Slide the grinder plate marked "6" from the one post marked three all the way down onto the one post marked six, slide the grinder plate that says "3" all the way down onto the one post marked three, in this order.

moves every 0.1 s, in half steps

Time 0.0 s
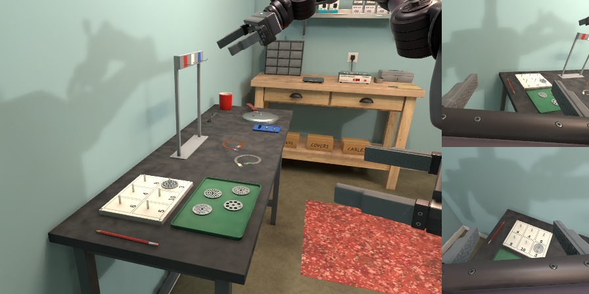C521 R502513449415550483477495597110e626476499 L540540333420507559559494580110e657572306

R504498498 L502498498
R504502498 L502502498
R502512498e498514500 L504514498e500514500
R502524498e498530500 L504526500e500530500
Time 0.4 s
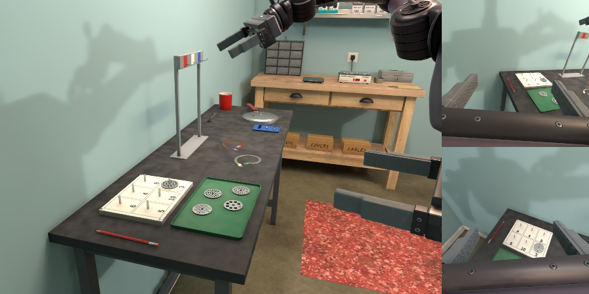C521 R502516449415550483477495597110e626477499 L540542333420507559559494580110e658573306

R502536498e498540500 L502536500e498540500
R502546500e498542500 L502546498e502540502
R502550498e498542500 L502550498e506540505
R504542498e498540500 L502542498e502540502
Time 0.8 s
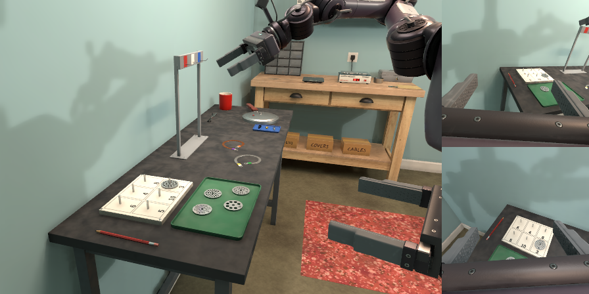C521 R502526449415550483477495597110e626486499 L540552333420507559559494581110e658582307

R504536498e500540500 L504538498e500540500
R504536498e498540500 L504538498e500540498
R502536498e498540500 L502538500e498540498
R502540498e498540500 L502540500e500540500
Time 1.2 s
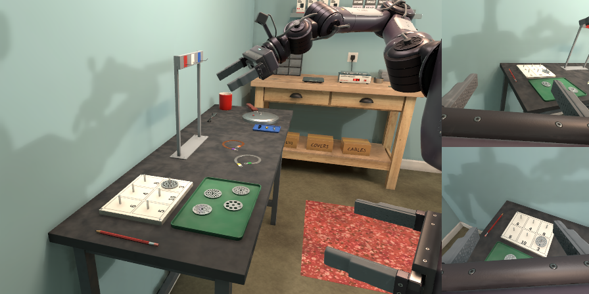C521 R502535449415550483477495597110e626495499 L540561333420507559559494580110e658591307

R502538498e498540500 L502540498e500540500
R504536498e498540500 L502538498e498540500
R504536500e500540500 L502538498e498540500
R502536500e498540500 L504536498e498540500
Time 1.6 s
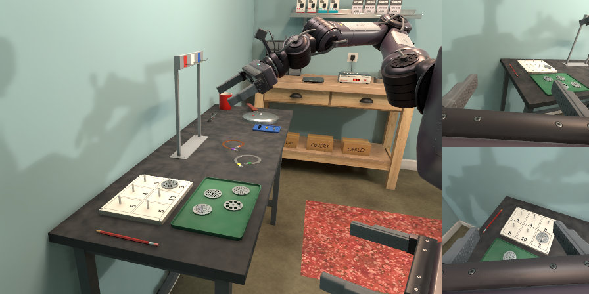C521 R502544449415550483477495597110e626504499 L540570333420507559559494580110e658600307

R502532498e498540500 L504532498e496540498
R502522498e498538500 L502524498e493538493
R502510498 Le494522495
hold
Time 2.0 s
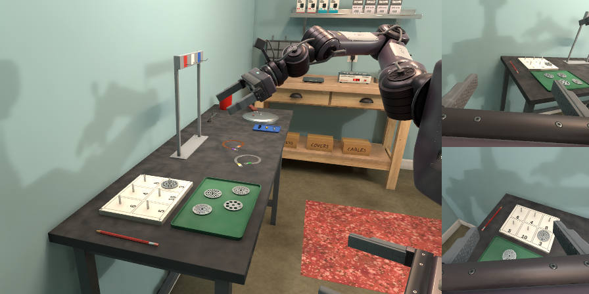C521 R502548449415550483477495597110e626511499 L540574333420507559559494580110e657607306

R504498498
hold
hold
R491514505500504496497
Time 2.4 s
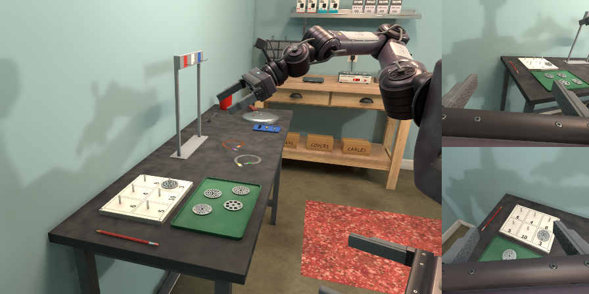C521 R502549449415550483478495597110e626511499 L540574333420507559559494580110e657607306

R477532512499508490491 L502500500
R462550518498512484500
R451564525498516480484
R447572527498518480500
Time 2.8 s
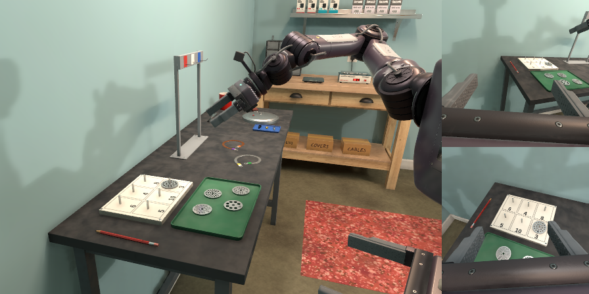C521 R492561454421561490487499599094e612512501 L540574333420507559559494581110e657607306

R445572529498520478494
R445572529498520478500
R447574529500520478493
R447572529500520478500
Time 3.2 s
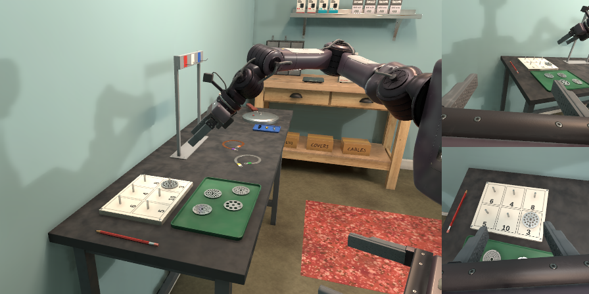C521 R479578461433574501502501600081e590523502 L540574333420507559559494580110e657607306

R447572529498522476494
R447574529498522476500
R447572527498520478494
R452566524498518480500e425564445
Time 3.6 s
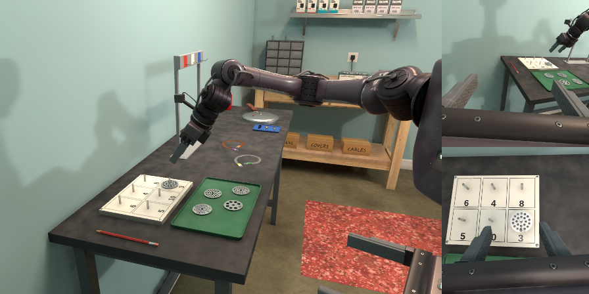C521 R466595467448585508518502598069e570547494 L540574333420507559559494580110e658607306

R458556520500516482500e431540443
R468538515501512486500e446522453
R479524510501508492500
R491508507
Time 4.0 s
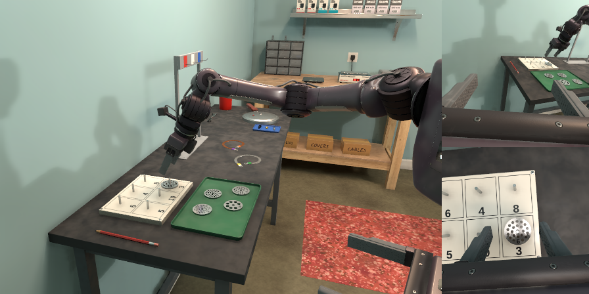C521 R460604470458590511526500597069e559553485 L540575333420507559559494581110e658607306

R500500502500502500497
R502496500500500500497
hold
hold
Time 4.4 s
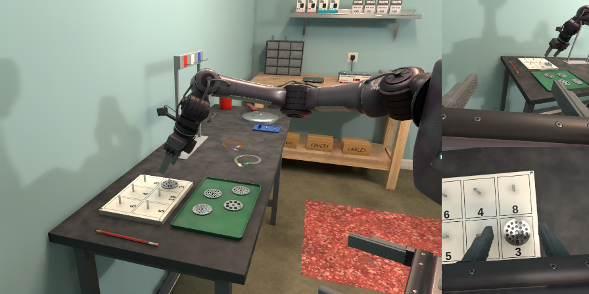C521 R460604471458590511526500597066e559553484 L540574333420507559559494580110e658607306

hold
R502496498
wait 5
R504496498
hold
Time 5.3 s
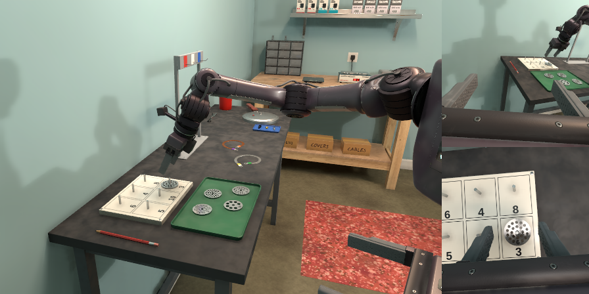C521 R460604471458590511526500597066e559553484 L540574333420507559559494580110e658607306

R504496498
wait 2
R502512500
R502526500
R504534500
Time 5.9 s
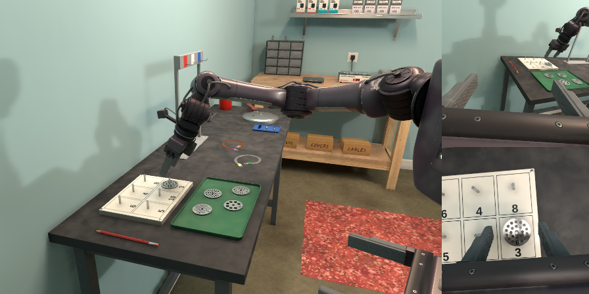C521 R460607471458590511526500597066e559553484 L540574333420507559559494580110e658607306

R504534498
R502532498
R502530498
R502524500
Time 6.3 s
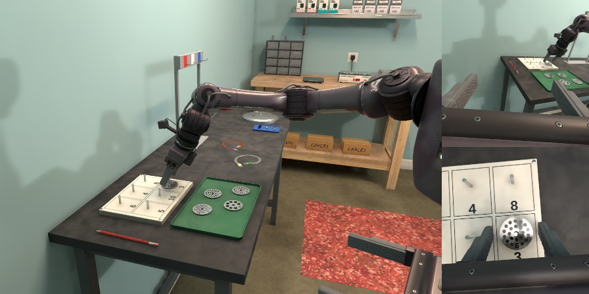C521 R460614471458590511526500597066e560555485 L540574333420507559559494580110e658607306

R504518500
R504510498
hold
hold
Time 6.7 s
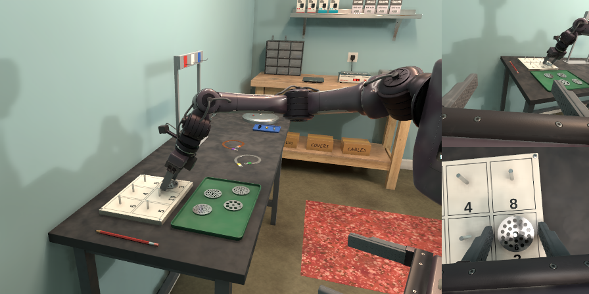C521 R460617471458590511526500597066e561556485 L540574333420507559559494580110e658607306

R502498500502500500460
R502498500500500500460
R502498498500502500460
R502498500500502500460
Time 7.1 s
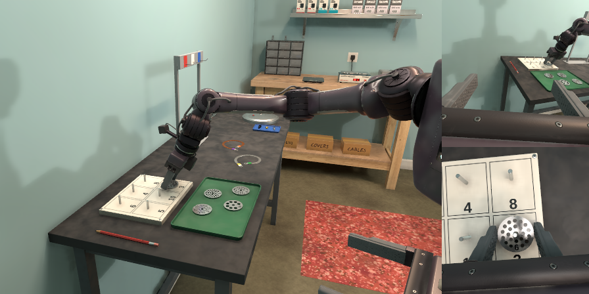C521 R460617471458590512527500596053e561556485 L540574333420507559559494580110e658607306

R502498498500500502490
R502498498500500502490
R502498498500500500490
hold
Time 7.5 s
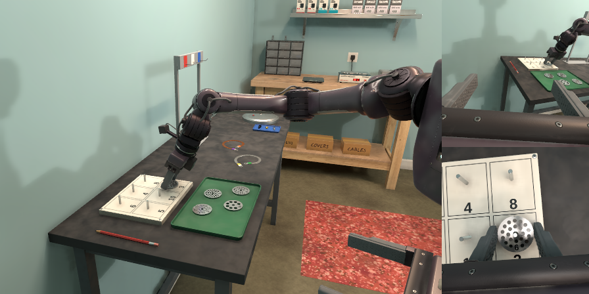C521 R460617471458590512527500596053e561556485 L540574333420507559559494580110e658607306

hold
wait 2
R502482498
R502466498
R504456500
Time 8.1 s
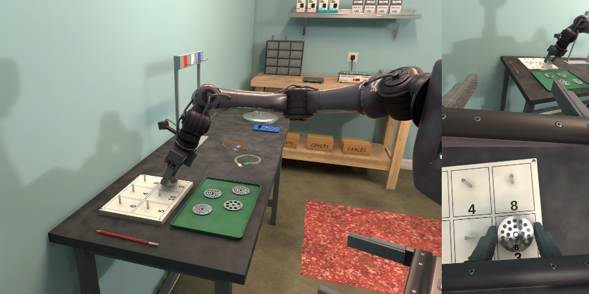C521 R460613471458590512527500596053e560555485 L540574333420507559559494580110e658607306

R502456498
R495460491500498500500
R486466483500496500500
R467478465500494500500
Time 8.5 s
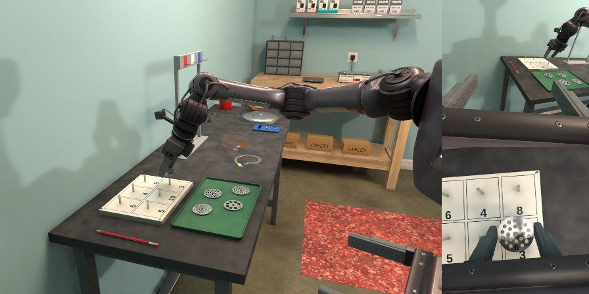C521 R457605468457590511525500597053e558554483 L540574333420507559559494580110e658607306

R449490449500490500500
R438496436502488500500
R432498431502486500500
R430496429500486502500
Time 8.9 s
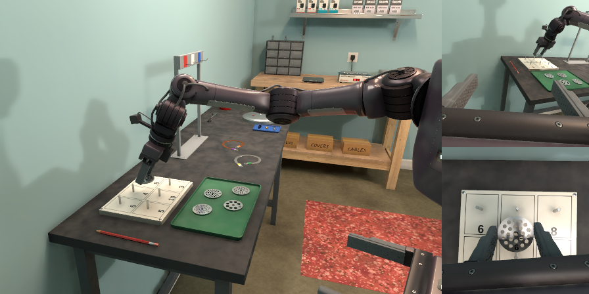C521 R442605454457590507515500599053e546553469 L540575333420507559559494581110e658607306

R434496431500486502500
R441502442500488502500
R452508453500490502500
R475518471
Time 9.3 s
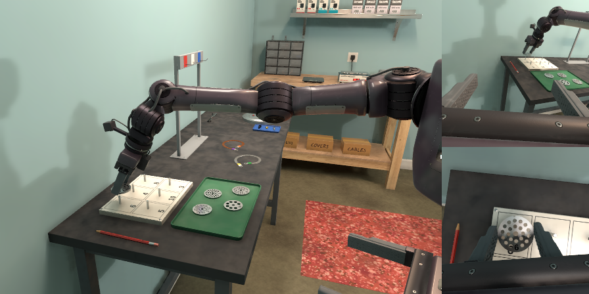C521 R430607442457590502506500600053e536546450 L540575333420507559559494581110e658607306

R493522489
R502516500
hold
hold
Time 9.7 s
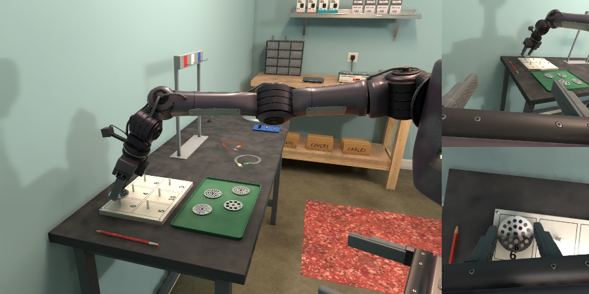C521 R429610442456590503506500600053e535546446 L540574333420507559559494580110e658607306

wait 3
R506496499
hold
R506496499
hold
hold
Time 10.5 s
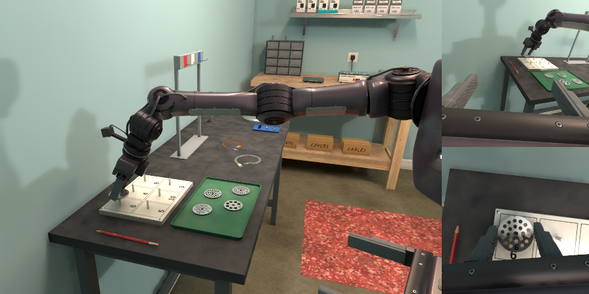C521 R429610441456590503506500600053e536546447 L540574333420507559559494580110e658607306

R506502499
R506506499
R506506499
R506506499
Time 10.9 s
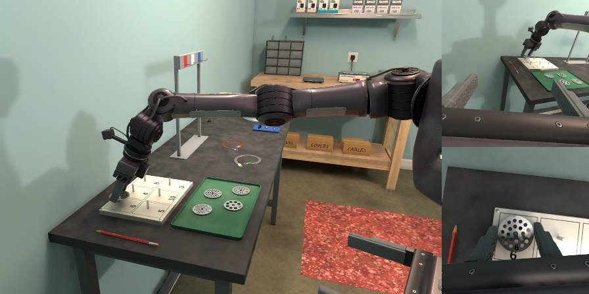C521 R430612441456590503506500600053e536547447 L540574333420507559559494580110e658607306

hold
hold
hold
R504508498
R504518500
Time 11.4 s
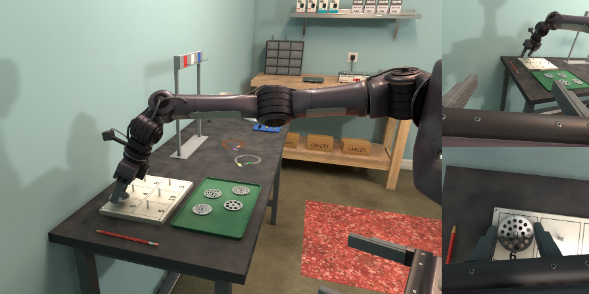C521 R430613442456590503507500600053e536548447 L540574333420507559559494580110e658607306

R506522499
R504518498500498500514
R504508498
hold
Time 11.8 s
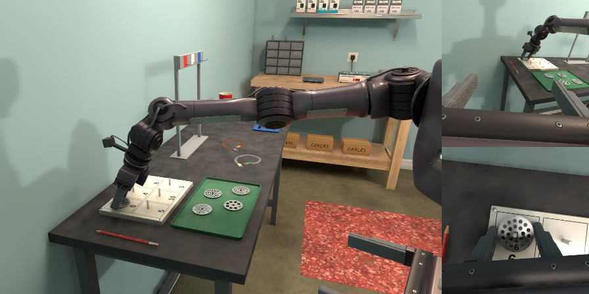C521 R429617442457590502506500600053e535548445 L540574333420507559559494580110e658607306

hold
hold
hold
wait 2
R506480501
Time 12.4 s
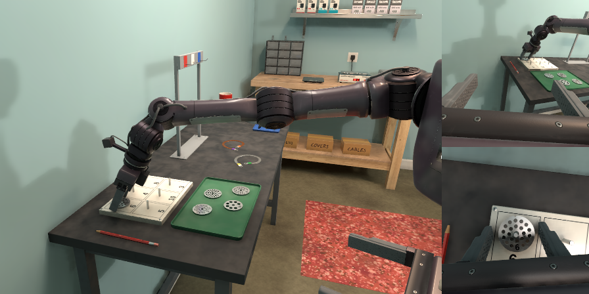C521 R430617441457590502506500600067e535548445 L540575333420507559559494580110e658607306

R506458501
R512438497
R524432496
R549452497500500496500
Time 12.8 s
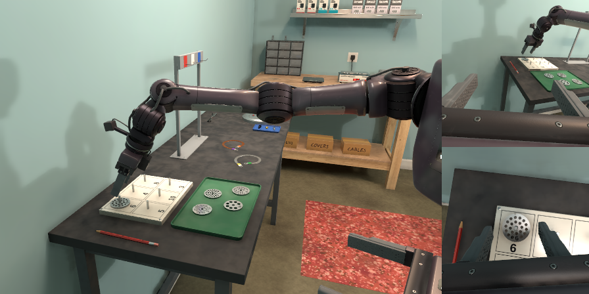C521 R433604441457590502506500600067e537547451 L540574333420507559559494580110e658607306

R575478495499502492500
R593496495499502490500
R599502495499500490500
R599504493499500492500e534498564
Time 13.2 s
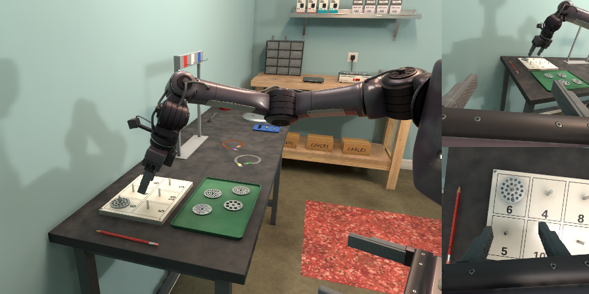C521 R452604441462593502506500600067e544553465 L540574333420507559559494580110e658607306

R599506491499500490500e538468570
R603508492499500488500e534454562
R605508494499500488500e535458554
R599508495499500488500e532464543
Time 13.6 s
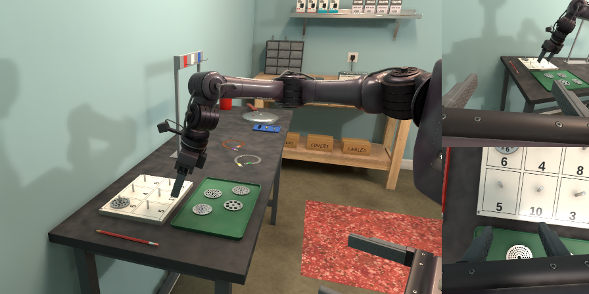C521 R474605440469595503507499600067e553545480 L540574333420507559559494580110e658607306

R589508494499500490500e531474535
R569506495499500492500e524484524
R547504496499500494500e513486513
R524502496
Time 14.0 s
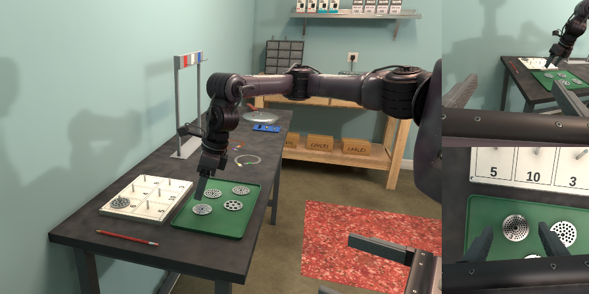C521 R487607439473596502507500600067e559540487 L540575333420507559559494580110e658607307

hold
hold
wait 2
R504496498
R502502498
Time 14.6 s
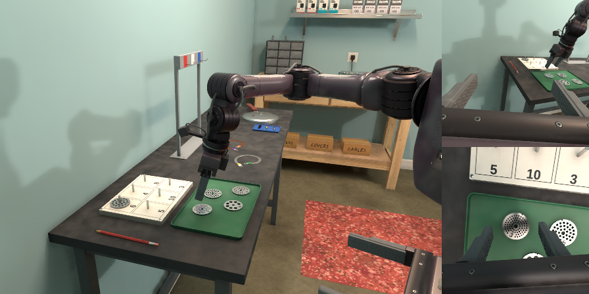C521 R488607439474596502507500600067e559540487 L540574333420507559559494580110e658607306

R502516498e496494498
R502528498500500498500
R500530498
R500534498
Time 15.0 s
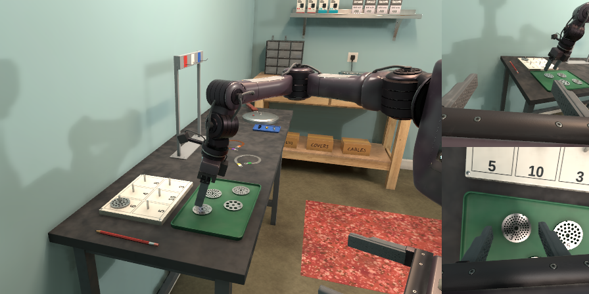C521 R487612439475597502507500600067e558540486 L540574333420507559559494580110e658607306

R502532500
R504528498
R502522498
R502516500
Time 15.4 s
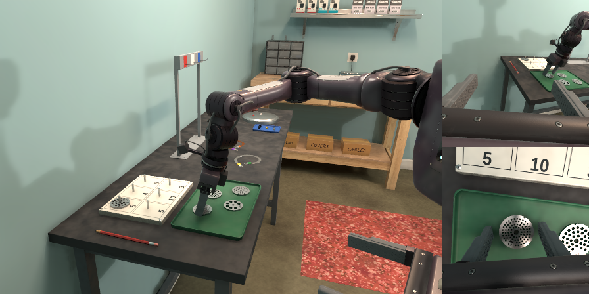C521 R487619439475597502507500600067e558542486 L540574333420507559559494580110e658607306

hold
R502500500
R502498498500500500460
R502498498500500500460
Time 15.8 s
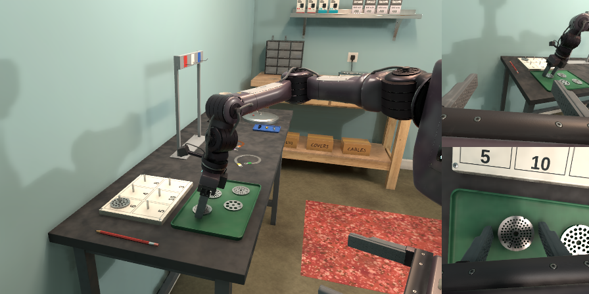C521 R487620439475597502507500600067e558542486 L540574333420507559559494580110e658607306

R502496498500500500460
R502496500500500500460
R502498500500500502490
R502498500500500502490
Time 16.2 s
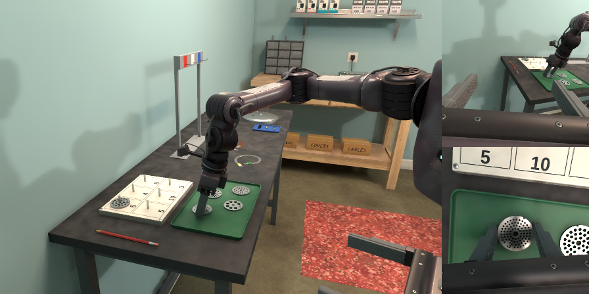C521 R487620439474597502507500600053e559542486 L540574333420507559559494580110e658607306

R502498498500500500490
hold
hold
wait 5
R500498500
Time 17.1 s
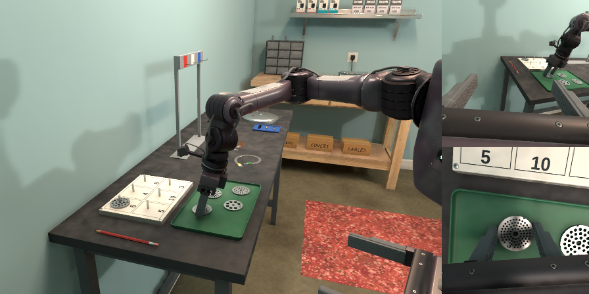C521 R487620439474597502507500600053e558542486 L540574333420507559559494580110e658607306

hold
hold
R502478498
R502458500
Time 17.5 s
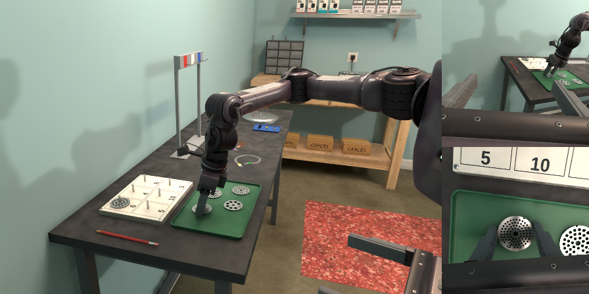C521 R487619439474597502507500600053e558542486 L540575333420507559559494580110e658607306

R497440506500502500500
R491432513e494474497
R471448535500506500500e492474495
R450472558500512500500e489486491
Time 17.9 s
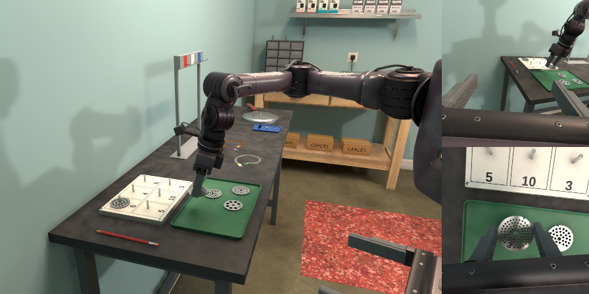C521 R483606443474597502509500600053e558537486 L540574333420507559559494580110e658607306

R441490571500514500500e485496487
R439496575500514502500e482500482
R439498573502512502500e478496480
R441498571502512502500
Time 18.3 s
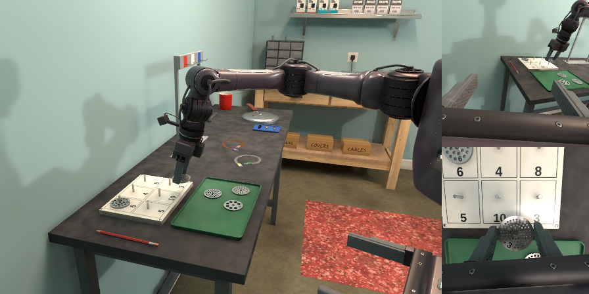C521 R469606459475597504520500598053e555536483 L540574333420507559559494580110e658607306

R450502562502512502500
R461510551502510502500
R477518530
R491522511
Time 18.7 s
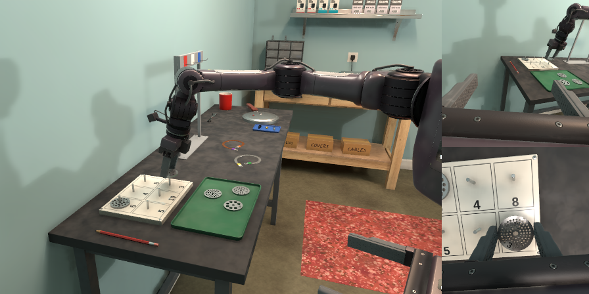C521 R460608470475597507526500597053e550536478 L540575333420507559559494580110e658607306

R500514502500500500500
R502502498
hold
hold
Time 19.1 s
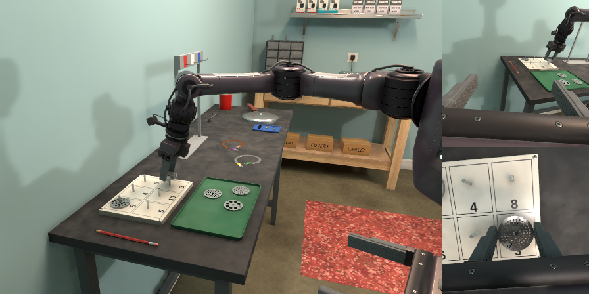C521 R460610471475597506526500597053e549537477 L540574333420507559559494580110e658607306

R506498499
R506500499
R506502499
R504504498
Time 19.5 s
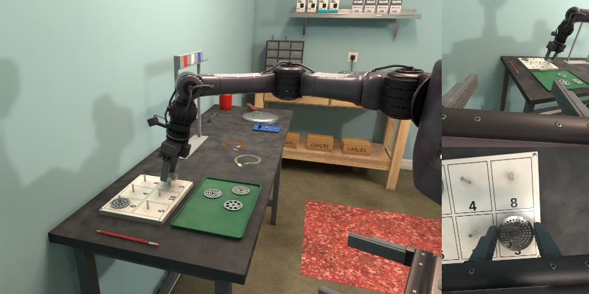C521 R460611471475597506526500597053e550537478 L540574333420507559559494580110e658607306

R502506498
R502506498
R504502498
hold
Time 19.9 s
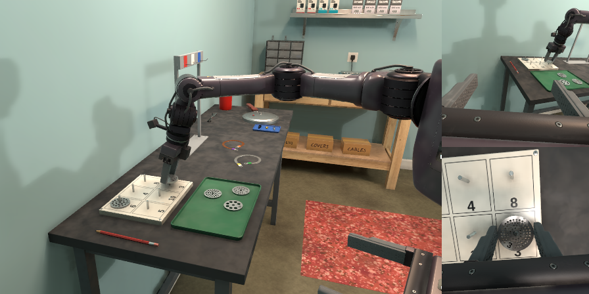C521 R460613471475597507526500597053e550538478 L540574333420507559559494580110e658607306

hold
hold
R502508498
R502520498
R502522498
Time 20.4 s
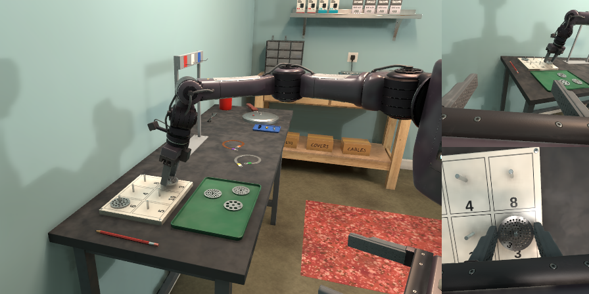C521 R460615471475597506526500597053e550539477 L540574333420507559559494580110e658607306

R504518500500500500514
R504508500
hold
hold
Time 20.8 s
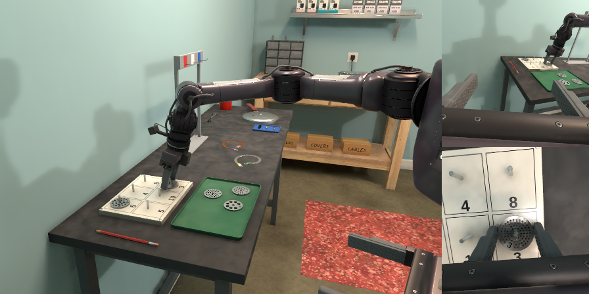C521 R460618471475597506526500597060e550540477 L540574333420507559559494580110e658607306

hold
hold
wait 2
R502482498
R502464498
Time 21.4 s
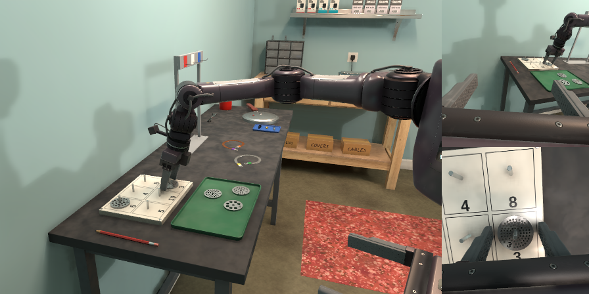C521 R460617471475597507526500597067e550539477 L540575333420507559559494580110e658607306

R504444498
R510432497
R527430491
R543436488
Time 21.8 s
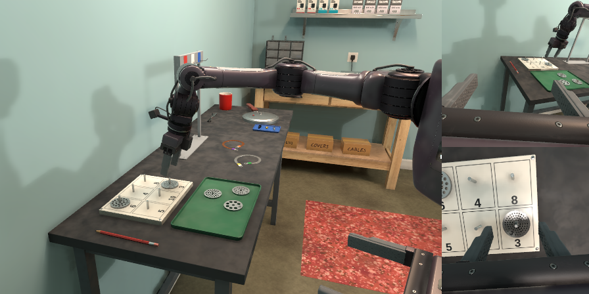C521 R463603470475597506526500597067e552535480 L540574333420507559559494580110e658607306

R551446487e529480529
R554458485e532468527
R544470486e526468521
R529480491e517480512
